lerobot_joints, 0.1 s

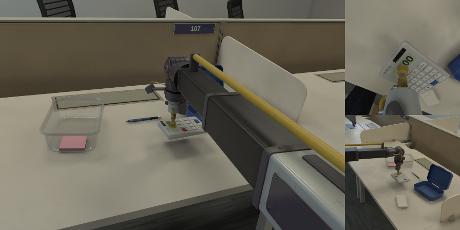R joints 52 88 206 189 0 -88 -59, 588 -689 70, 0 0 -100, 12 -99 0, 0. Torso joints 549. Camera 292 134 544, 31 -84 -44, -92 -37 7
{"j1.pos": 52.0, "j2.pos": 87.7, "j3.pos": 205.8, "j4.pos": 189.1, "j5.pos": 0.1, "j6.pos": -87.6, "j7.pos": -59.1, "grip.pos": 0, "t1.pos": 549.3}

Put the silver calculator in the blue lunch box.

{"j1.pos": 54.9, "j2.pos": 88.6, "j3.pos": 224.7, "j4.pos": 208.4, "j5.pos": 0.1, "j6.pos": -88.6, "j7.pos": -63.9, "grip.pos": 0, "t1.pos": 549.4}
